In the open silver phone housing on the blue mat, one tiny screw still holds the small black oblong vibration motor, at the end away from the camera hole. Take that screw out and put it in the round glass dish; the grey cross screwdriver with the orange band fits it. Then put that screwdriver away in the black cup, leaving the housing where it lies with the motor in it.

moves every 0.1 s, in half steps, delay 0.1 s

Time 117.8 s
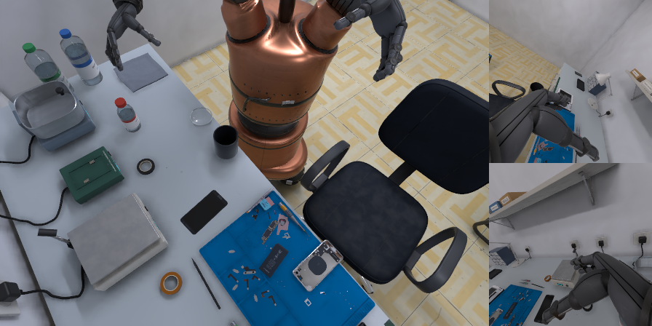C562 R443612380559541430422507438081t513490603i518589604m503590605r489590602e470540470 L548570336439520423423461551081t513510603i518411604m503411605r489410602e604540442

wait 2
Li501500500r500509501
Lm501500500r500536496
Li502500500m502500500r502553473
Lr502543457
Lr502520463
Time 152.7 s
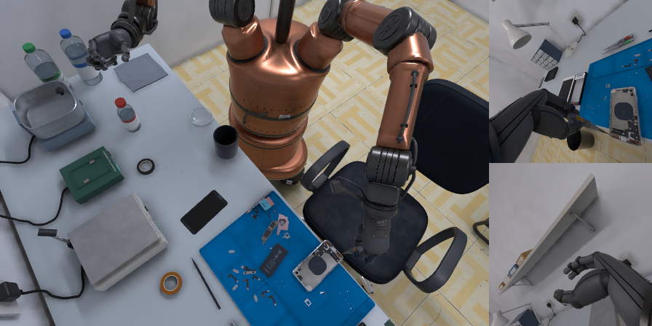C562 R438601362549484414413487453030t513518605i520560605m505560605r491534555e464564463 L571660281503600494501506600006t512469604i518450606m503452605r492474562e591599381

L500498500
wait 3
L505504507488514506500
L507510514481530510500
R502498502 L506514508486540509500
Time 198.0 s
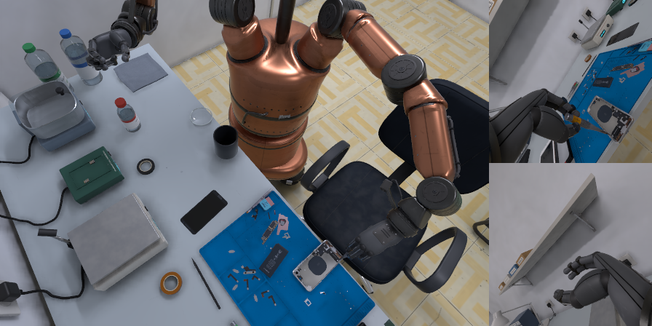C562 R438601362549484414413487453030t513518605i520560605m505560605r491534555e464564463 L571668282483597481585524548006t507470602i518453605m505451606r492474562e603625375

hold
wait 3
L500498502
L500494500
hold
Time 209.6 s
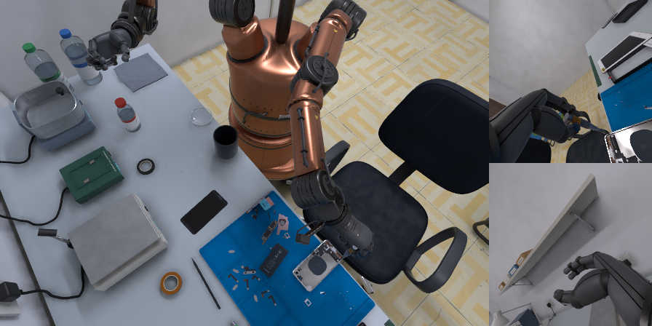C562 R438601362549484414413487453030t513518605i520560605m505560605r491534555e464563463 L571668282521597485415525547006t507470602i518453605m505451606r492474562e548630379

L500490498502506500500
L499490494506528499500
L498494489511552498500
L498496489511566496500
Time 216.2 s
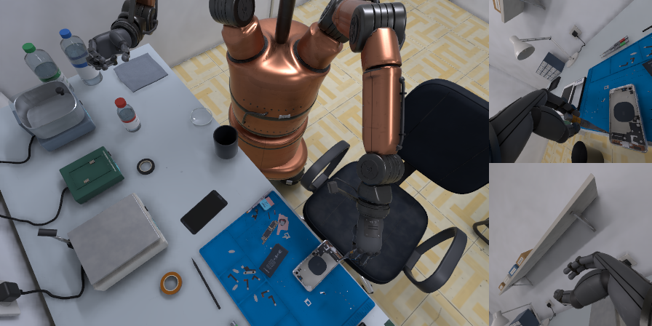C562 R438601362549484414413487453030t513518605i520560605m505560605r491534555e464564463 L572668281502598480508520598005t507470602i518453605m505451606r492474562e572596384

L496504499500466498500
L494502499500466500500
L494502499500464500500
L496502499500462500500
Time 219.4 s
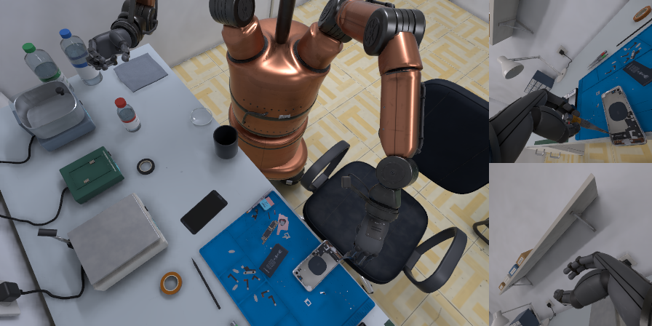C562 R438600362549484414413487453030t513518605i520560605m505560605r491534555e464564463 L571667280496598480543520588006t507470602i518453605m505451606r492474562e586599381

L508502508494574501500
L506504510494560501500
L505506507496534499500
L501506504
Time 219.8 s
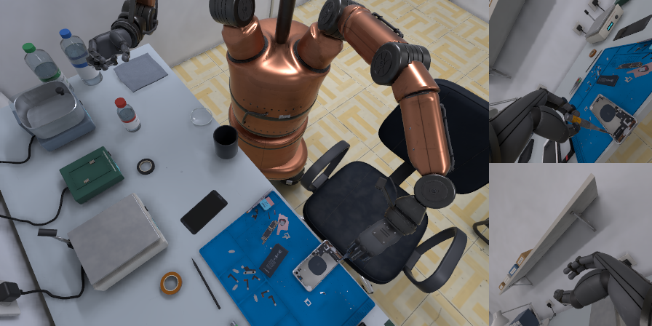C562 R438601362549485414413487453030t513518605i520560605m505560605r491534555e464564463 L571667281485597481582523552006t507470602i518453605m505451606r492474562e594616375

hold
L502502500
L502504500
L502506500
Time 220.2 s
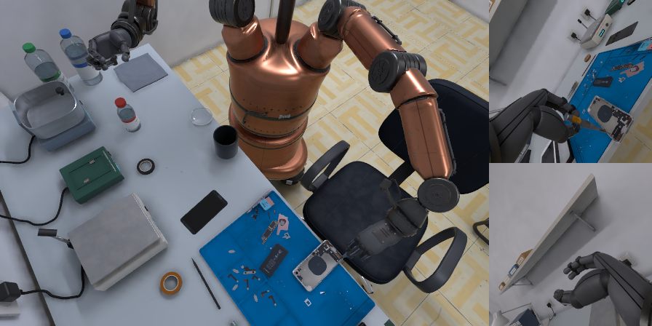C562 R438601362549484414413487453030t513518605i520560605m505560605r491534555e464564463 L571668282484597481585523548006t507470602i518453605m505451606r492474562e595619375

hold
hold
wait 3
L500496500
L500494500
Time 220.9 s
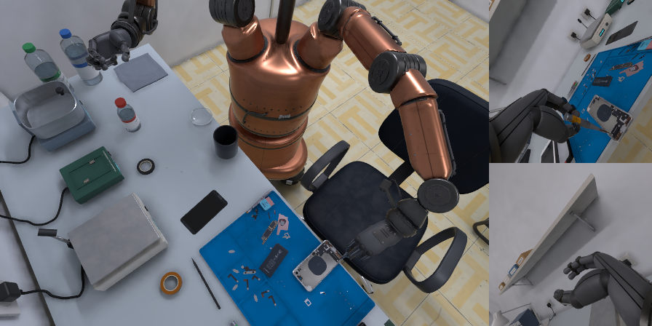C562 R438601362549484414413487453030t513518605i520560605m505560605r491534555e464564463 L572668282484597481585523548006t507470602i518453605m505451606r492474562e595619375

hold
L500498500
hold
hold
L500502500
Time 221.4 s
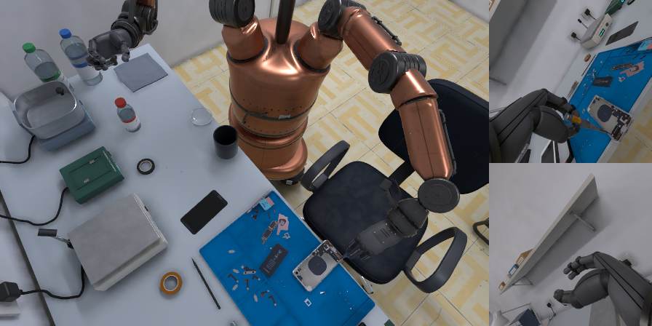C562 R438601362549484414413487453030t513518605i520560605m505560605r491534555e464564463 L572668282484597481585523548006t507470602i518453605m505451606r492474562e595619375

L500504500
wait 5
L502498500
L502494500
hold
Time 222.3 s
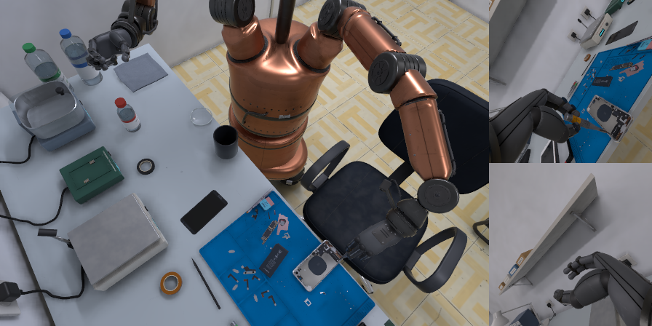C562 R438601362549484414413487453030t513518605i520560605m505560605r491534555e464564463 L572668282484597481585523548006t507470602i518453605m505451606r492474562e595619375

hold
hold
L500500500
L500502500
L500504500
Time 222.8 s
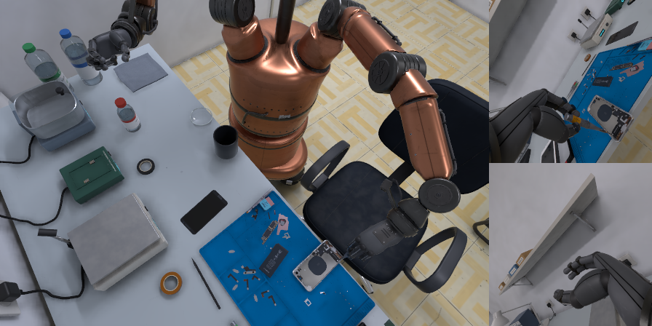C562 R438601362549484414413487453030t513518605i520560605m505560605r491534555e464564463 L572668282484597481585523548006t507470602i518453605m505451606r492474562e595619375

hold
L500502502
hold
hold
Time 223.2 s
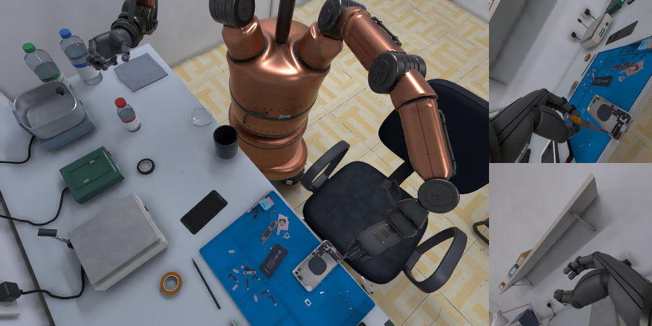C562 R438601362549484414413487453030t513518605i520560605m505560605r491534555e464564463 L572668282484597481585523548006t507470602i518453605m505451606r492474562e595619375

hold
L499500496506484501500
L498500489510466500500
L498500491508460500500
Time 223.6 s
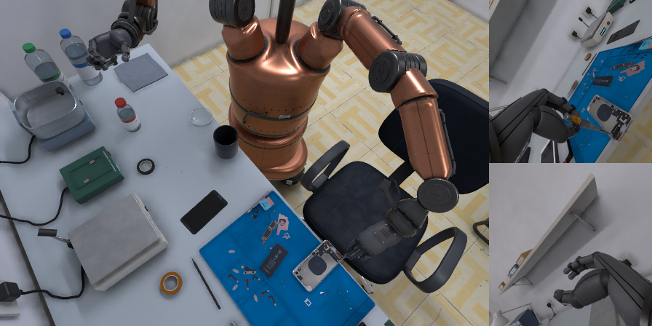C562 R438601362549484414413487453030t513518605i520560605m505560605r491534555e464564463 L572668281485597482582523552006t507470602i518453605m505451606r492474562e595618375

L498500498504462501500
L500500500500464500500
L498500500500466500500
L498500502500466500500
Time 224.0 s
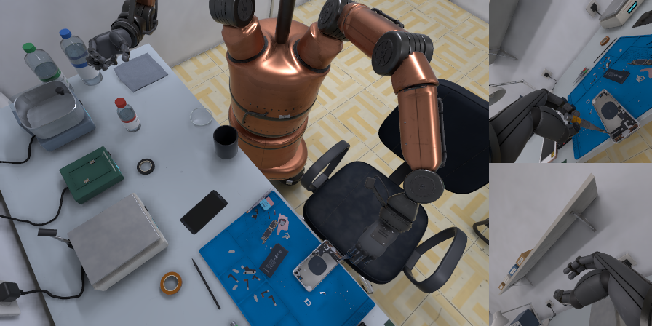C562 R438601362549484414413487453030t513518605i520560605m505560605r491534555e464564463 L572668280490598482564521574006t507470602i518453605m505451606r492474562e592607378

L498500502500468500500
L500500500500470500500
L498502500500470498500
L498502500500470498500
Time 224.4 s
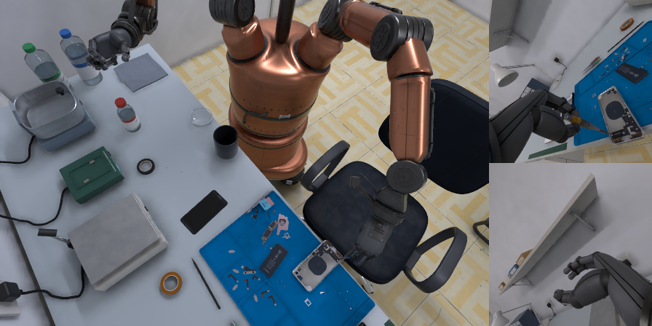C562 R438601362549484414413487453030t513518605i520560605m505560605r491534555e464564463 L571668281494598480547521586006t507470602i518453605m505451606r492474562e588600381

L498500500500472500500
L498502500500472500500
L498502500500470500500
L496502501500470500500
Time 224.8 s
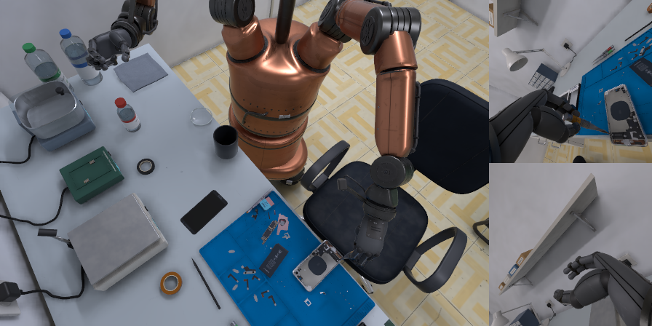C562 R438601362549484414413487453030t513518605i520560605m505560605r491534555e464564463 L572668280499598479524520595005t507470602i518453605m505451606r492474562e580597383

L498502502500470500500
L498502500500470498500
L498502500500468498500
L496502499500466500500
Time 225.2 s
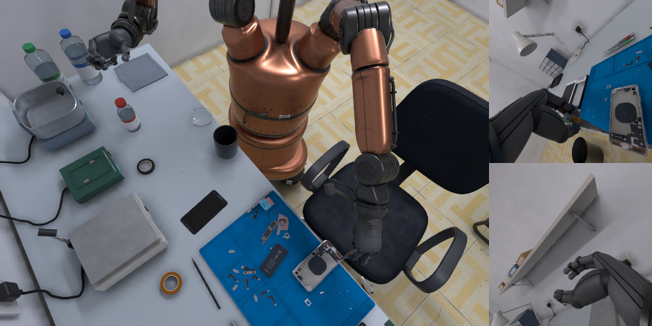C562 R438601362549484414413487453030t513518605i520560605m505560605r491534555e464564463 L572668280504598479502520598005t507470602i518453605m505451606r492474562e566597384

L496502499500466500500
L497500497500464500500
L498500500500462500500
L496500499500460498500
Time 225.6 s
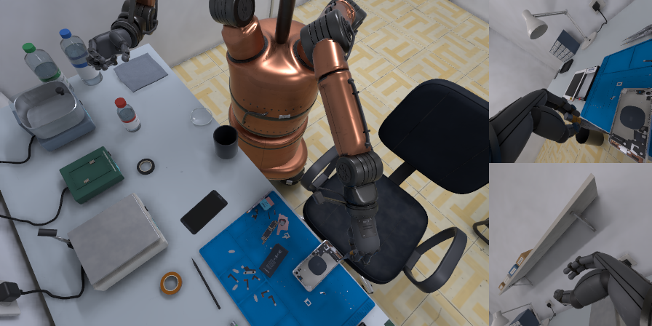C562 R438601362549484414413487453030t513518605i520560605m505560605r491534555e464564463 L572668280509598481476521595006t507470602i518453605m505451606r492474562e548607385

L496500499500458500500
L497500497500456500500
L498500498500454500500
L500502500500452500500
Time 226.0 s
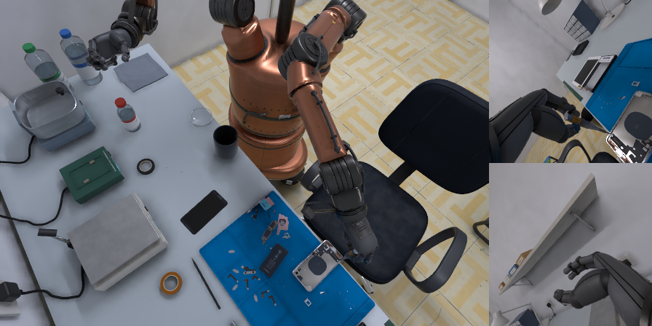C562 R438601362549484414413487453030t513518605i520560605m505560605r491534555e464564463 L571668280514598485449520583006t507470602i518453605m505451606r492474562e540621385

L500500502498452502500
L502500509491450502500
L503500515487454503500
L502500511489472502500
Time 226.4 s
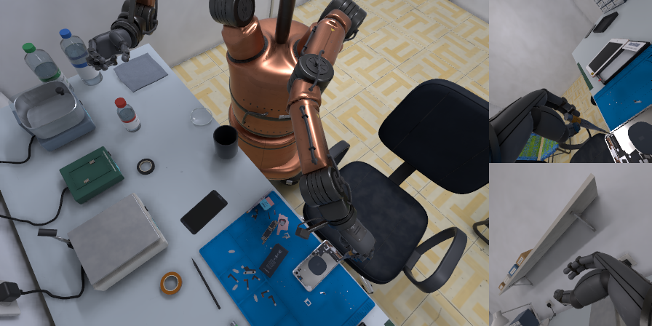C562 R438601362549485414413487453030t513518605i520560605m505560605r491534555e464564463 L571668281519598488422522559006t507470602i518453605m505451606r492474562e547631379

L501500504
L500500502500498500500
hold
L500498500
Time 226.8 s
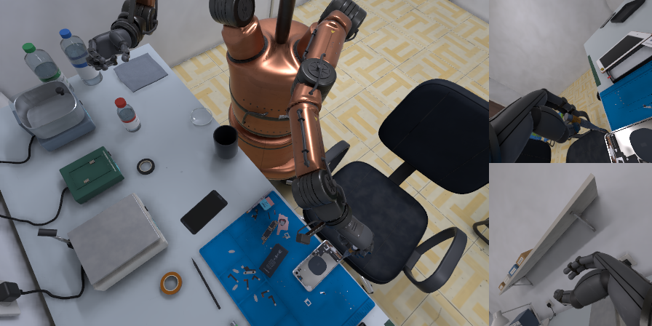C562 R438601362549484414413487453030t513518605i520560605m505560605r491534555e464564463 L571668282520597486415524548006t507470602i518453605m505451606r492474562e549632378

hold
hold
L500494500
L500490498500504500500
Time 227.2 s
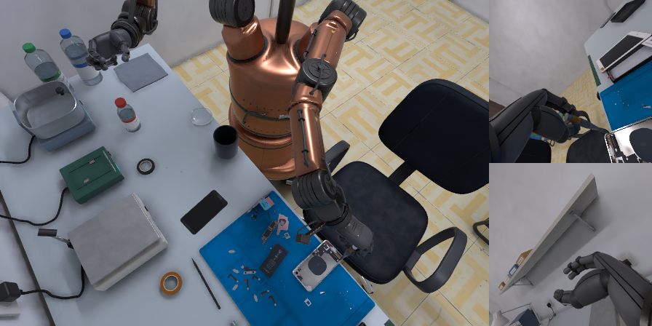C562 R438601362549484414413487453030t513518605i520560605m505560605r491534555e464564463 L571668282520597487415524548006t507470602i518453605m505451606r492474562e549632378

L501492494504526499500
L500496490511550498500e450480530
L500496492511560496500e459466526
L504494493507568497500e477432528
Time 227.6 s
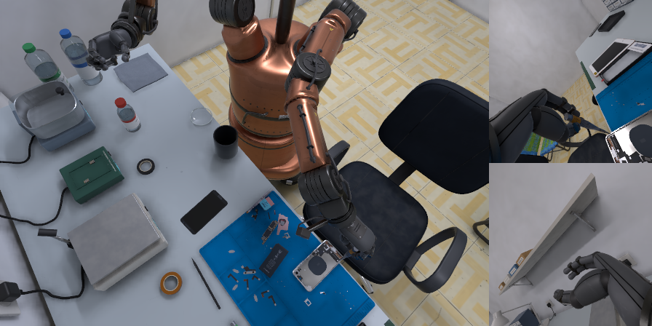C562 R438601362549484414413487453030t513518605i520560605m505560605r491534555e464564463 L571667281518598487426522564006t507470602i518453605m505451606r492474562e543629381

L504498499502574498500e507394522
L503502505500574500500
L501502504500568500500
L503502503500564498500
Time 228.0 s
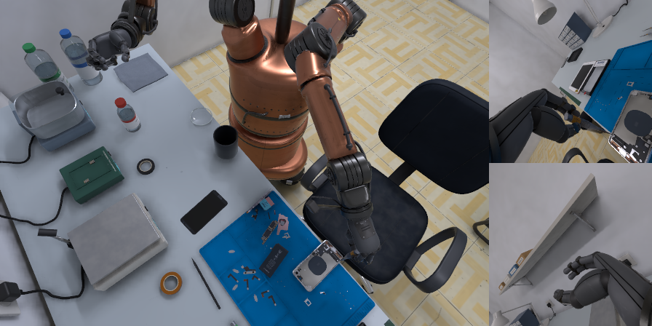C562 R438601362549484414413487453030t513518605i520560605m505560605r491534555e464564463 L571667280510598483468520593006t507470602i518453605m505451606r492474562e545610385

L502500500500562500500
L502496500500562500500
L504494499500562500500
L504496499500572502500e615526483
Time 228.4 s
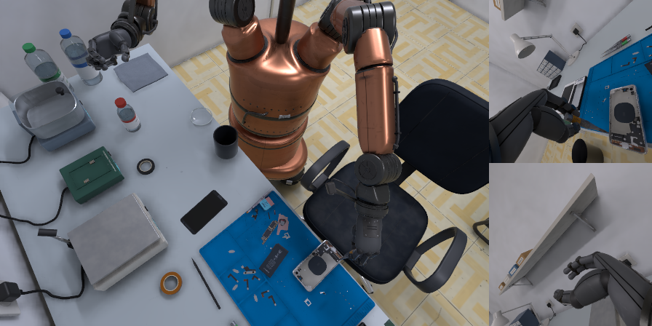C562 R438601362549484414413487453030t513518605i520560605m505560605r491534555e464564463 L571668281502598480514520597006t507470602i518453605m505451606r492474562e573596383

L507496497500584502500
L508498502498584502500
L509504506494574501500
L506504510492566500500
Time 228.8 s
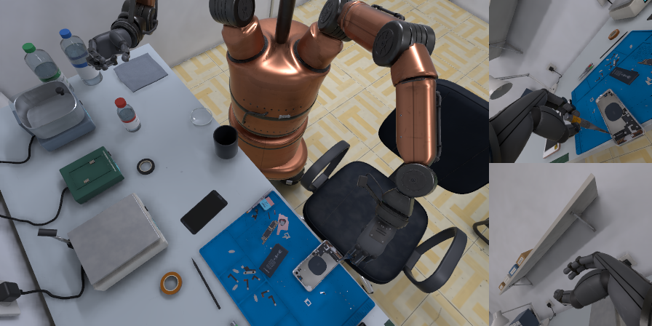C562 R438601362549485414413487453030t513518605i520560605m505560605r491534555e464563463 L571667280491598481564521574006t507470602i518453605m505451606r492474562e593605379

L506504508494546501500
L505508505498520500500
hold
hold
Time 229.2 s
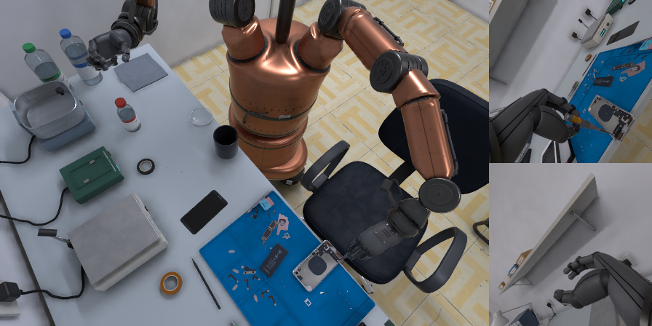C562 R438601362549485414413487453030t513518605i520560605m505560605r491534555e464563463 L572668282484597481585523548006t507470602i518453605m505451606r492474562e596619375

L500502500
L500504500
L500504500
hold
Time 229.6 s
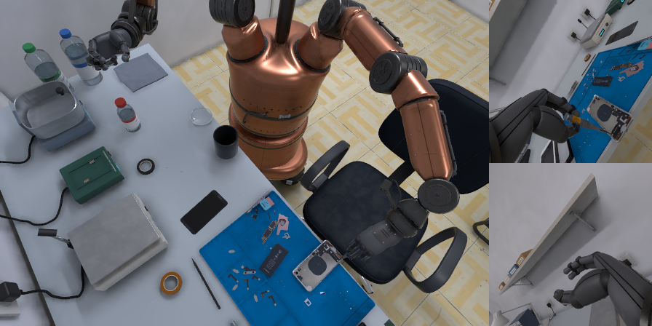C562 R438601362549485414413487453030t513518605i520560605m505560605r491534555e464563463 L572668282484597481585523548006t507470602i518453605m505451606r492474562e596620375

hold
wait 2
L502498502
L502494500
hold
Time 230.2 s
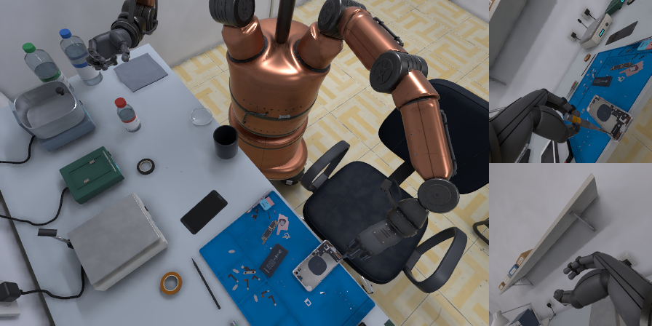C562 R438601362549484414413487453030t513518605i520560605m505560605r491534555e464563463 L572668282484597481585523548006t507470602i518453605m505451606r492474562e596619375

L500498500
hold
hold
L500502500
L500504500
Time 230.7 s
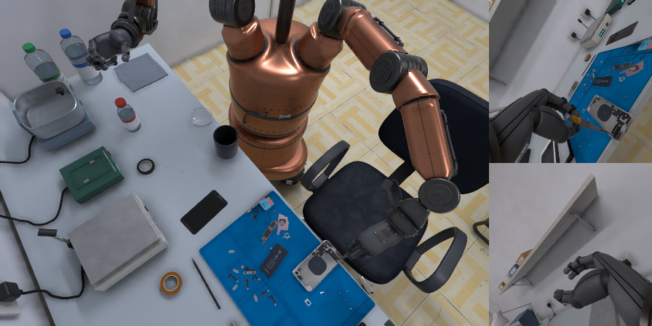C562 R438601362549484414413487453030t513518605i520560605m505560605r491534555e464563463 L572668282484597481585523548006t507470602i518453605m505451606r492474562e596619375

hold
L500502502
hold
hold
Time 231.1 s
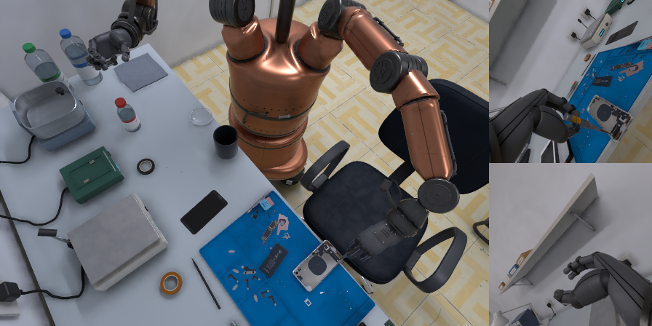C562 R438601362549484414413487453030t513518605i520560605m505560605r491534555e464563463 L572668282484597481585523548006t507470602i518453605m505451606r492474562e596619375

hold
L500498500
L500494500
hold
L500498500
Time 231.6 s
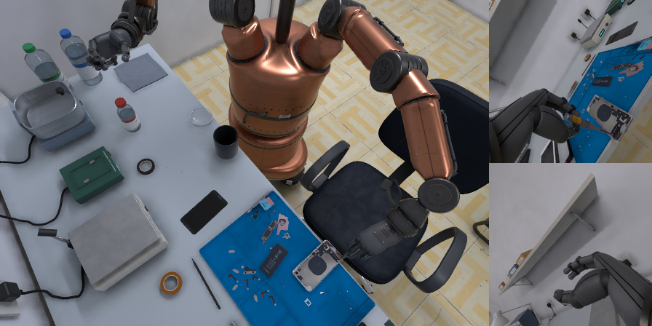C562 R438601362549485414413487453030t513518605i520560605m505560605r491534555e464563463 L572668282484597481585523548006t507470602i518453605m505451606r492474562e596619375

hold
hold
L500500500
L500504500
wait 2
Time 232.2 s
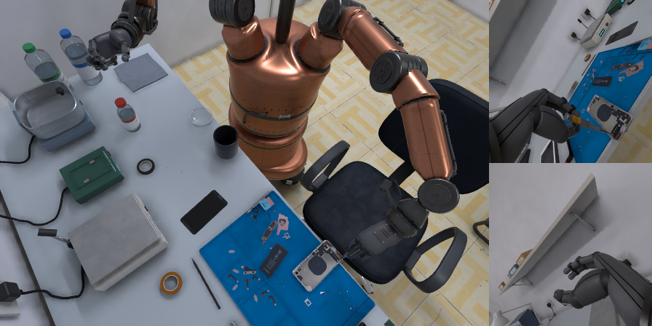C562 R438601362549484414413487453030t513518605i520560605m505560605r491534555e464563463 L572668282484597481585523548006t507470602i518453605m505451606r492474562e596619375

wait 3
L500498500
L500494500
hold
hold
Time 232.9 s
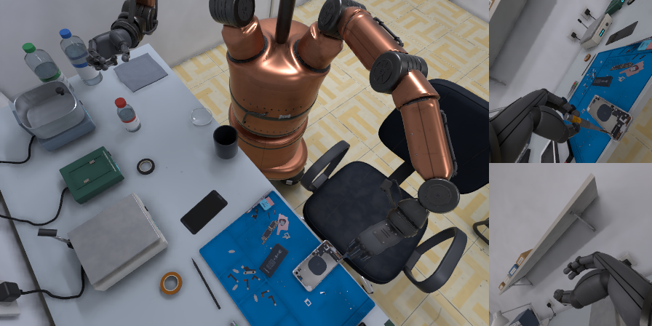C562 R438601362549485414413487453030t513518605i520560605m505560605r491534555e464563463 L572668282484597481585523548006t507470602i518453605m505451606r492474562e596619375

L500500500
hold
L500502500
L500502500
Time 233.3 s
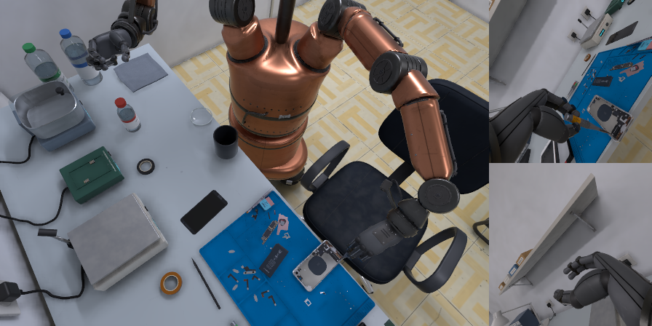C562 R438601362549484414413487453030t513518605i520560605m505560605r491534555e464563463 L572668282484597481585523548006t507470602i518453605m505451606r492474562e596620375

L500502500
hold
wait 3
L499502496506484501500
L498502491510466500500
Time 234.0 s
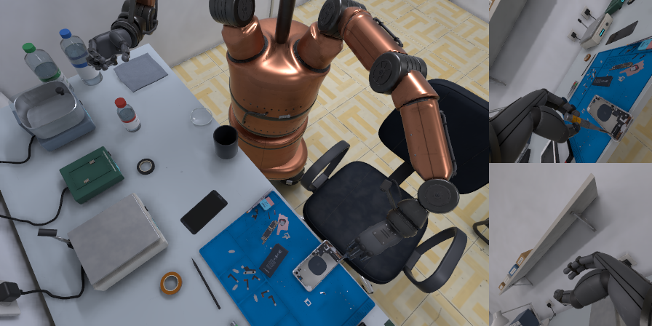C562 R438601362549484414413487453030t513518605i520560605m505560605r491534555e464563463 L572668282484597481584523549006t507470602i518453605m505451606r492474562e596620375

L497500493508460500500
L498500498504462501500
L500502500500464500500
L500502500500466498500
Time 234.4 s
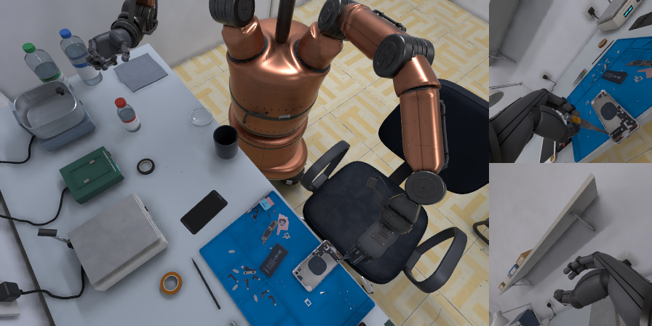C562 R438601362549484414413487453030t513518605i520560605m505560605r491534555e464563462 L572668280489598482566521572005t507470602i518453605m505451606r492474562e594610377

L498502502500466500500
L498502500500468500500
L498502500500470500500
L498502500500470498500
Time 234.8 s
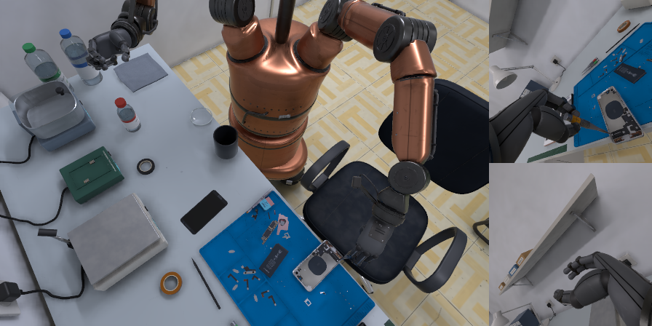C562 R438601362549484414413487453030t513518605i520560605m505560605r491534555e464563462 L572668280494598480547521586005t507470602i518453605m505451606r492474562e591601381

L498502502500470498500
L496502501500470500500
L498502500500470500500
L498502500500472500500
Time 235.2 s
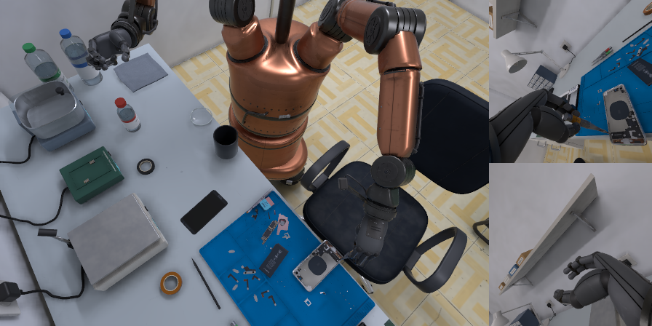C562 R438601362549484414413487453030t513518605i520560605m505560605r491534555e464563463 L571668281499598479526521594005t507470602i518453605m505451606r492474562e584597382

L496502499500470500500
L496502499500470500500
L496502499500470498500
L496502499500468498500
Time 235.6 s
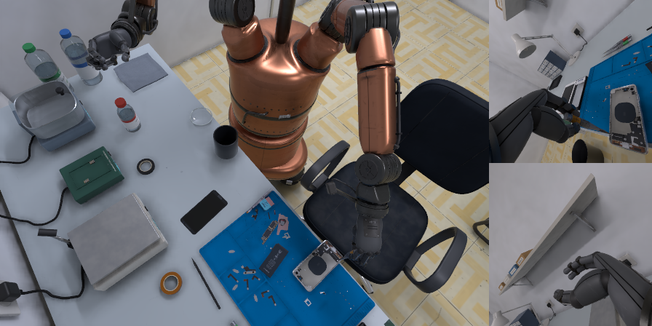C562 R438601362549484414413487453030t513518605i520560605m505560605r491534555e464563463 L572668280503598479505521598005t507470602i518453605m505451606r492474562e571596384

L494502499500466500500
L496502499500466500500
L496502499500464500500
L494502499502462500500
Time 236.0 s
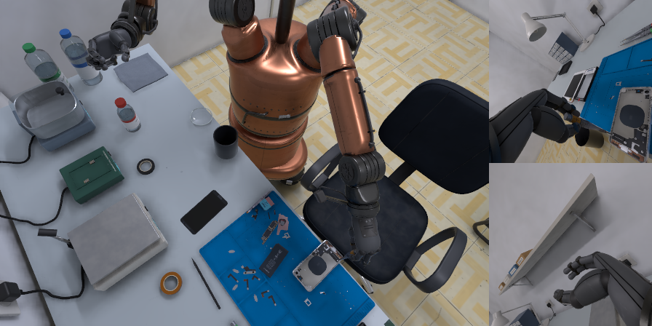C562 R438601362549484414413487453030t513518605i520560605m505560605r491534555e464563463 L572668280508598481480521596005t507470602i518453605m505451606r492474562e553603385

L492502498502460498500
L494502499500458498500
L494502499500456500500
L494502499500456500500
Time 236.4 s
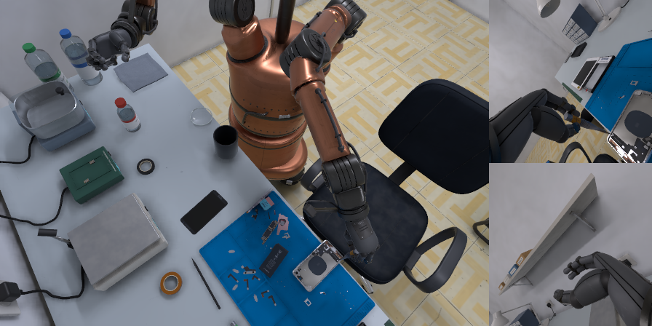C562 R438601362549484414413487453030t513518605i520560605m505560605r491534555e464563463 L571668280514598484452520585006t507470602i518453605m505451606r492474562e541617385

L498502500500454500500
L500502502498452500500
L500502508492450500500
L501504515487454503500
